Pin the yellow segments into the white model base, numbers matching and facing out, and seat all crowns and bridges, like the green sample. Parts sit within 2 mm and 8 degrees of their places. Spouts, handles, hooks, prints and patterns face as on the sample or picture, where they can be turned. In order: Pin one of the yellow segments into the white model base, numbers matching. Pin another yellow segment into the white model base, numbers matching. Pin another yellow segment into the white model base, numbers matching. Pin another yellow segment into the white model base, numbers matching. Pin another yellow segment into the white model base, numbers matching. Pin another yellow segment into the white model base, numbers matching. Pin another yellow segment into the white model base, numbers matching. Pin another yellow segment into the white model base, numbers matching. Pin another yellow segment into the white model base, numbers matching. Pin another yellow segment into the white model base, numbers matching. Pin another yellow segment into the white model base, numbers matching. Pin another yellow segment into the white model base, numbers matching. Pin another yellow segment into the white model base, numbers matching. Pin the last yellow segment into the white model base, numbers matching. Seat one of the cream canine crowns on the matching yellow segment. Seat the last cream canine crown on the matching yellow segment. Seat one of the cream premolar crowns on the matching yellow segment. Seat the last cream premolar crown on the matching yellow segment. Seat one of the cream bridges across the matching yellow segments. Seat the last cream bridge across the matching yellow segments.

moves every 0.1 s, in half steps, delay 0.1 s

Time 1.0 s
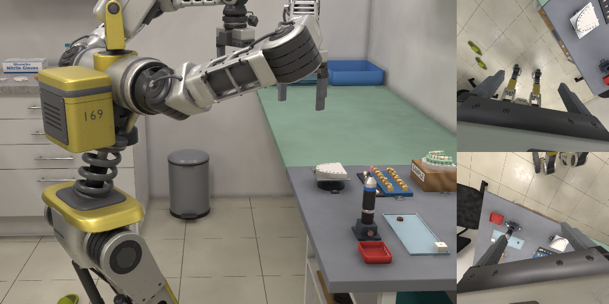C519 R541575562500600500436500577110e527535493 L503571631500600500564500423110e441522666

hold
B502500504
B505500514
B511500527
B516501541
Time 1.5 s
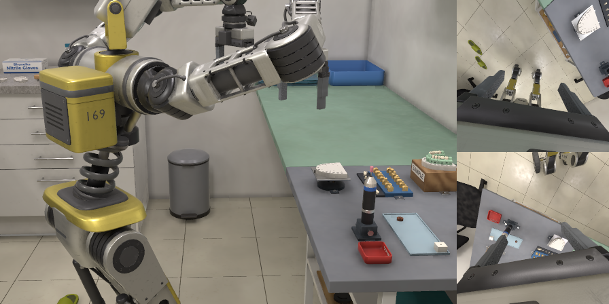C519 R542575566500600500434500575110e529535495 L502570634500600500566500425110e440522667

R501500504 B521501552
L499500504 B524501561
B526501568
B528502572
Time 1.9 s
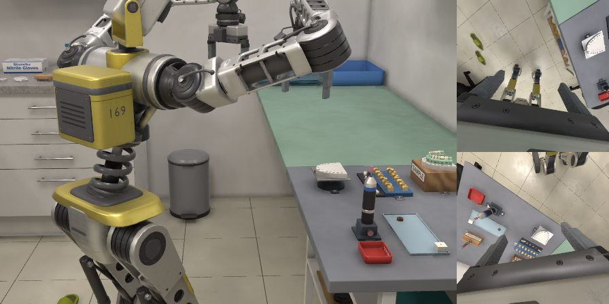C519 R547575593500600500422500563110e545534518 L497570653500600500577500437110e430522674

R499500502 B529502573
B528502571
B526502567
B523502560
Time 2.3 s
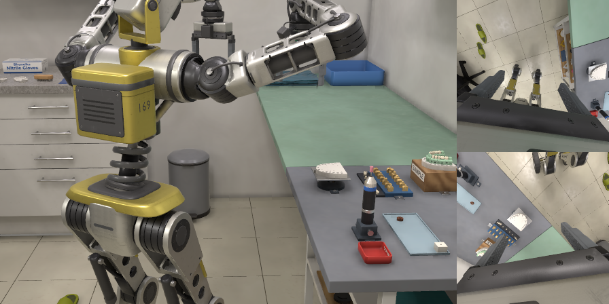C519 R547575629500600500410500544110e562534555 L485571676500600500589500455110e415522682

B520501551
R501500498 B516500540
L501500498 B511500527
R501500496 B505500514
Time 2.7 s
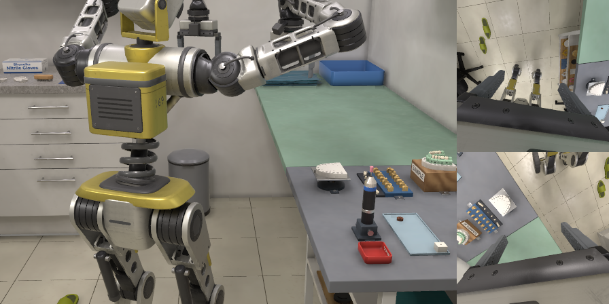C519 R543575651500600500405500531110e569534584 L474571689500600500595500469110e403522685

L501500496
hold
hold
hold
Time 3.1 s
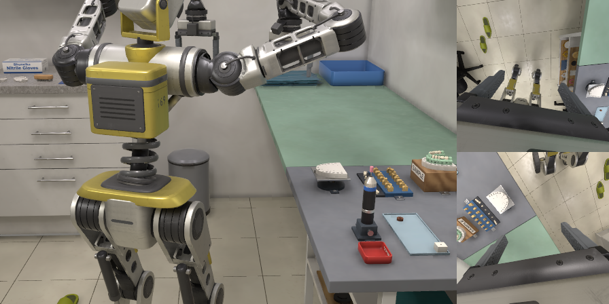C519 R543575653500600500404500530110e569535588 L474571690500600500595500470110e402522685

R500500500 L499500502
hold
hold
R501502498500502500494
R506506493500514500500
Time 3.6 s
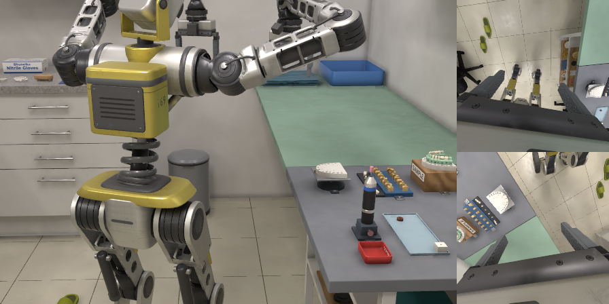C519 R543575653500600500404500530110e569535587 L473571690500600500595500470110e402522685

R512512485500528500484e509528488
R519522474500548500500
R527532468500564500486
R528536464500570500500
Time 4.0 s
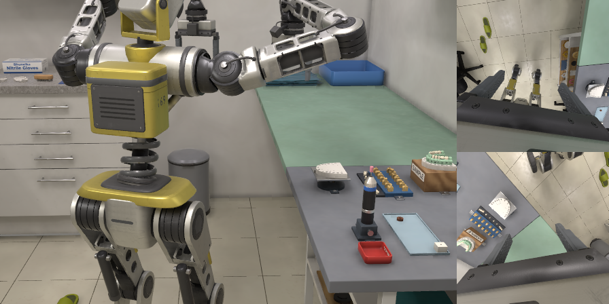C519 R545577650500600500413500550089e571540584 L473571690500600500595500470110e402522685

R528538464500572500486
R528538464500572500500
R528540464500572500486
R529542462498572499500
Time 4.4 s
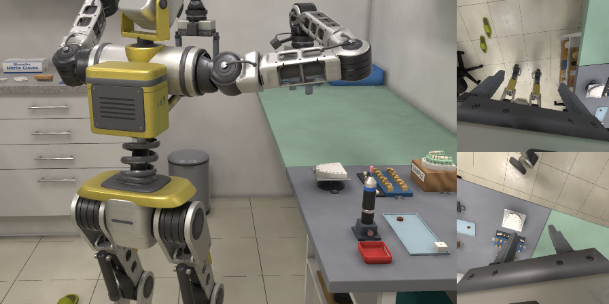C519 R552586642500600501451499587061e573553576 L473571690500600500595500470110e402522685

R529544462498572499486
R528544464500572500500
R528546464500572500488e483544456
R528548464500572500500e479532455
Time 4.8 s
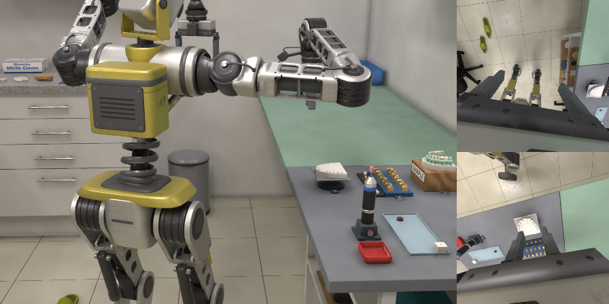C519 R558595634500600500505500600033e571566567 L473571690500600500595500470110e402522685

R529550462500572500500e476526452
R530552465500570500500e474518450
R528550464500568500500e473510453
R525544469500560500500
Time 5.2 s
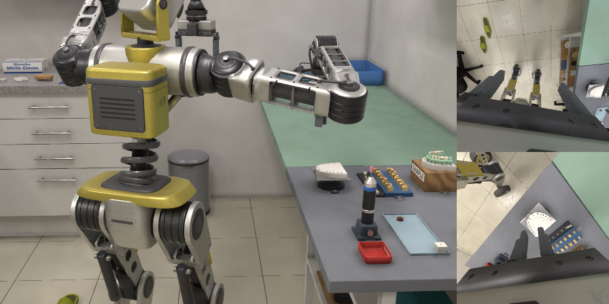C519 R565607626500600500556500583021e566572556 L473571690500600500595500470110e402523685

R518536478498546499500
R512524487498530499500
R506514491500518500500
R503506495500508500500
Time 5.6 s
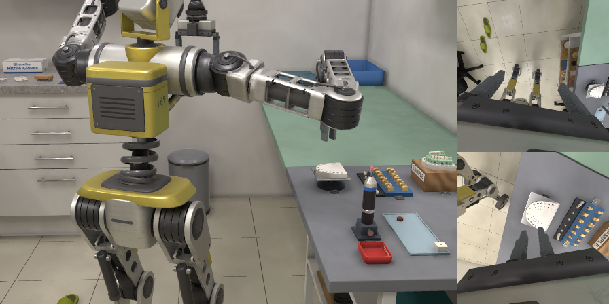C519 R569615621500600500582500557021e562574550 L473571690500600500595500470110e402522685

R501502498
hold
hold
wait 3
R522500510500506500500
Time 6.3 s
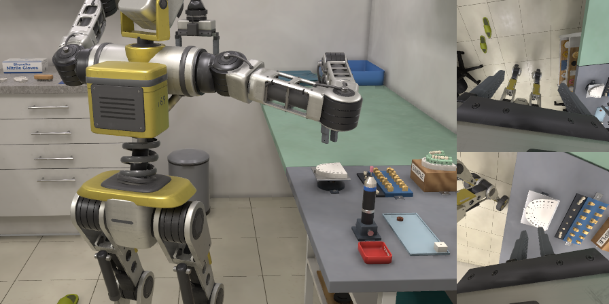C519 R570616620500600500584500554021e562574549 L473571690500600500595500470110e402522685

R549500519500512500500
R577500529500518500500
R601500540501524498500
R612500545501526498500
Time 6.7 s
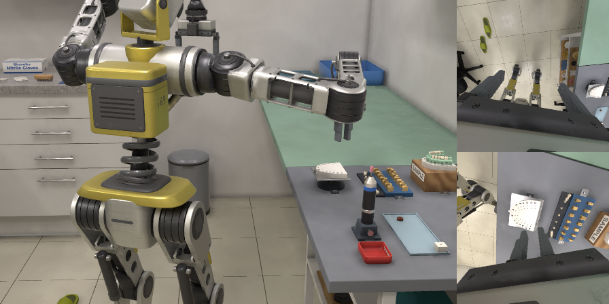C519 R582615625499600500590501544021e565571554 L473571690500600500595500470110e402522685

R613504543500528500500
R609516542500528500500
R605534541501526498500
R594560536501526498500
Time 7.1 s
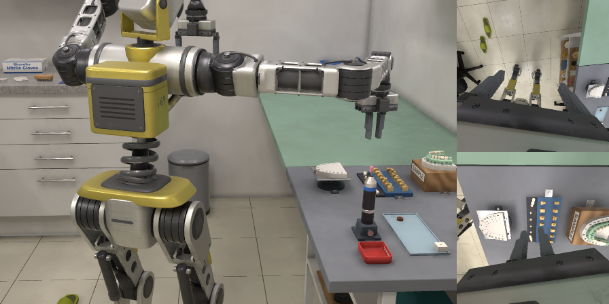C519 R607618635499600500597501525021e572562569 L473571690500600500595500470110e402522685

R577580529501526498500
R551582518501524496500
R527576509501518496500
R510556503502510499500
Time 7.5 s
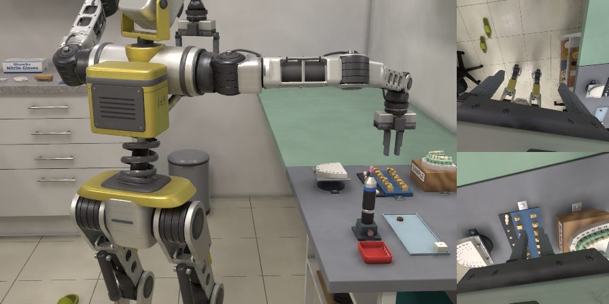C519 R621634640500600500600500507021e574560587 L474571690500600500595500470110e402522685

R502536501
R500516500500500500500
hold
hold
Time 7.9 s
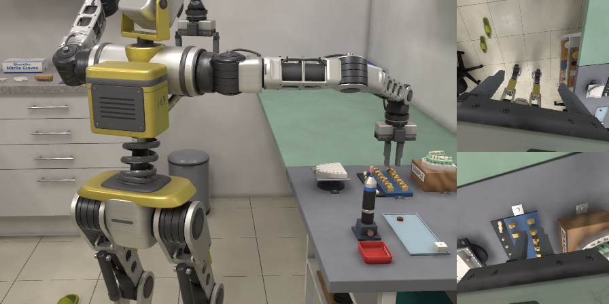C519 R621641641500600500600500504021e574562591 L473571690500600500595500470110e402522685

hold
R500502500
hold
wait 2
R499514502
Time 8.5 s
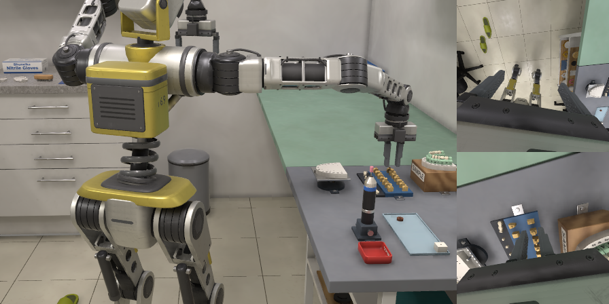C519 R621641641500600500600500504021e574562591 L473571690500600500595500470110e402522685

R499528502
R502528501
R500520500
R500510500
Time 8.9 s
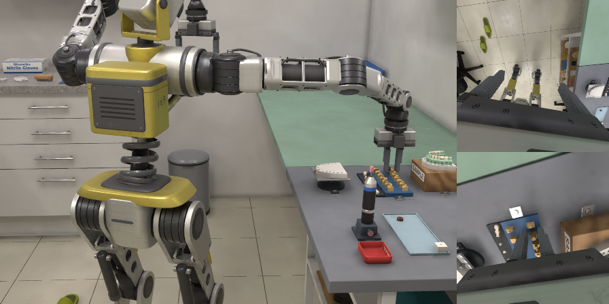C519 R622646641500600500600500504021e574564593 L474571690500600500595500470110e402522685

hold
hold
R500500500500500500494
hold
R500500500500500500494
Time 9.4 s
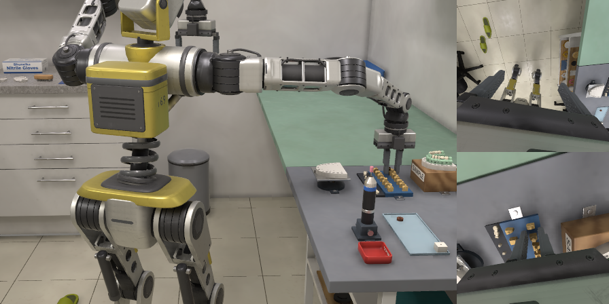C519 R621647641500600500600500504016e574564594 L473571690500600500595500470110e402522685

hold
hold
hold
R500484500500500500495
R496462499500496500500
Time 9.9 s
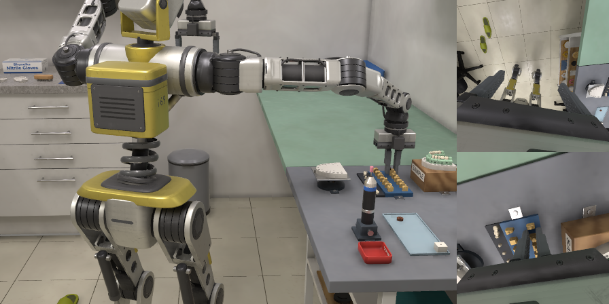C519 R621647641500600500600500504014e574564594 L473571690500600500595500470110e402522685

R485440494500472500500
R469426485500446500500
R442432470500428500500
R416448457499420502500
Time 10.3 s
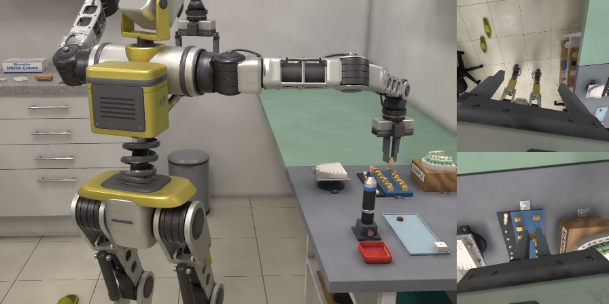C519 R618635639500600500597499525014e574561585 L473571690500600500595500470110e402522685

R403470453499418502500
R396490449499416502500e468532411
R394500449499416502500e463536414
R396504449499418502500e461530423
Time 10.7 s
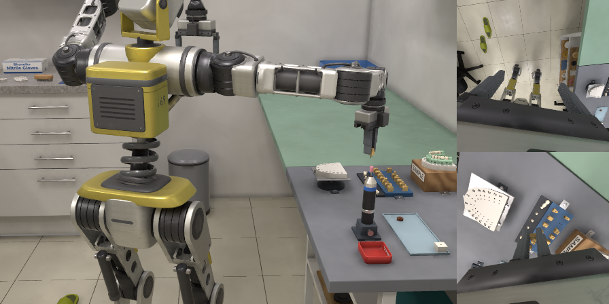C519 R598627629501600500564499577014e569565563 L473571690500600500595500470110e402523685

R410512455498428501500e465518439
R430520467498444501500e473512460
R461526481499468502500
R488526493
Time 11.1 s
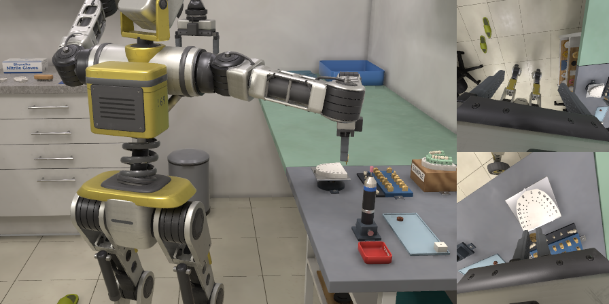C519 R579629619501600500516500599014e562570549 L473570690500600500595500470110e402522685

R498518499
hold
hold
hold
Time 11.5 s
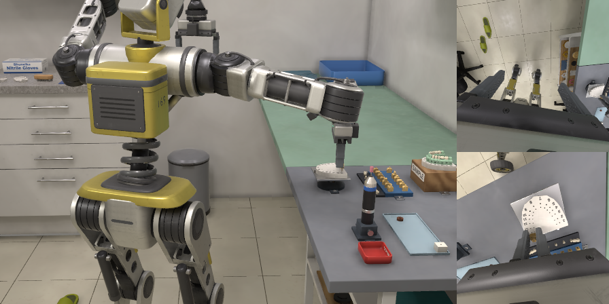C519 R577633619500600500511500599014e562570548 L473571690500600500595500470110e402523685

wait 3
R500506500
R498510499
R498508499
hold
hold
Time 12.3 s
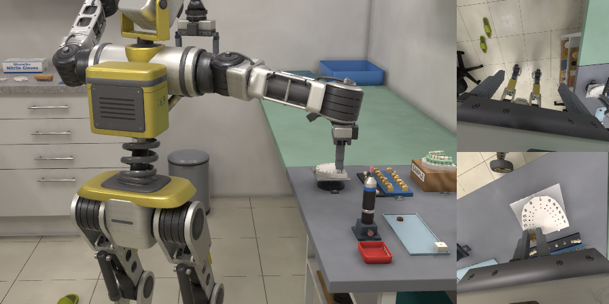C519 R577634619500600500511500599014e562570548 L473571690500600500595500470110e402523685

R500508500
R500514500
R501516498
R501518498
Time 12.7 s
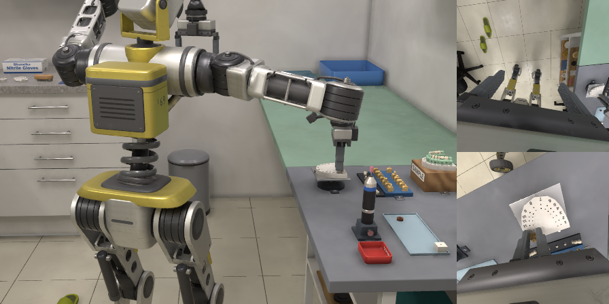C519 R577636619501600500511500599014e562570549 L473571690500600500595500470110e402523685

hold
R500508500
R500504500
R500500500
R500498500499500502500
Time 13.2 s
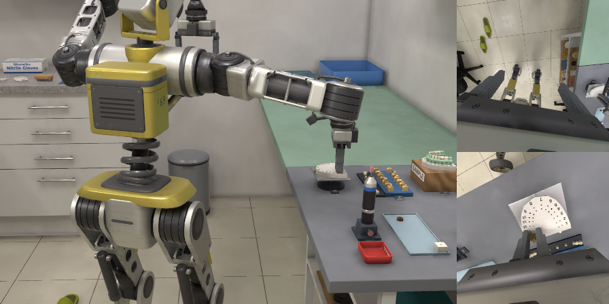C519 R577636619501600500511500599014e562569549 L473571690500600500595500470110e402523685

hold
hold
R500498500500500500510
R500498500500500500505
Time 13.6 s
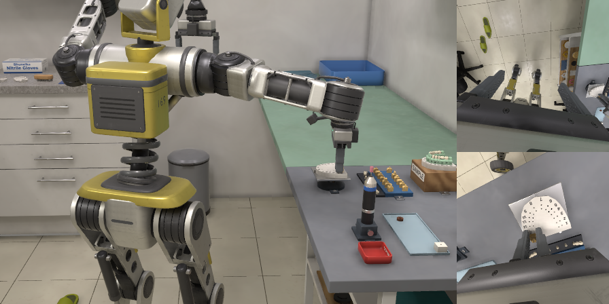C519 R577636619500600500511500599014e562569549 L473571690500600500595500470110e402523685

hold
hold
R500488500
R500468500
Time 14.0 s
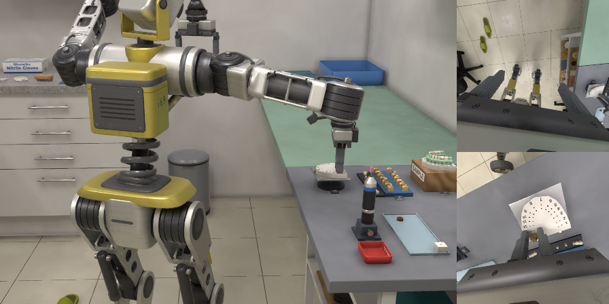C519 R577636619500600500511500599019e562569549 L473571690500600500595500470110e402522685

R513462506500514500500
R537472516500542500503e513498520
R557484526498564499500e523498537
R568494531498576499500
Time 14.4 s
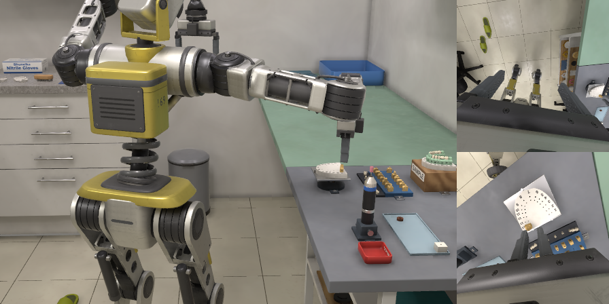C519 R583629621500600500532500595022e563569550 L473571690500600500595500470110e402523685

R574502534500582500500
R576508535500584500500
R576516533501584498500
R572524532501582498500
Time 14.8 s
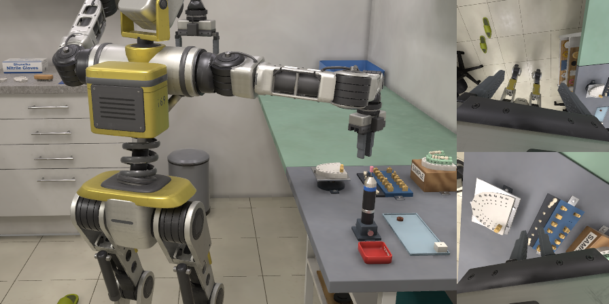C519 R599630629499600500582501558022e569566562 L473571690500600500595500470110e402522685

R561532527501576498500
R543538518501564498500
R525538509500544500500
R509532505500520500500
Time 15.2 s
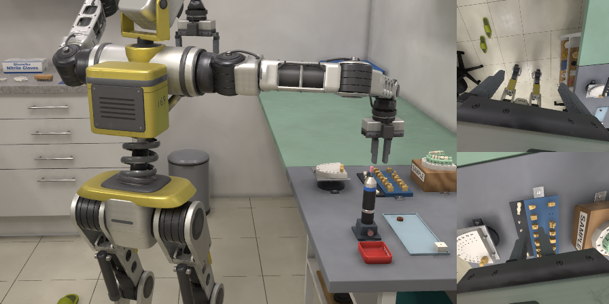C519 R611637634500600500600500508022e573562574 L473571690500600500595500470110e402522685

R502522501
hold
hold
hold
hold
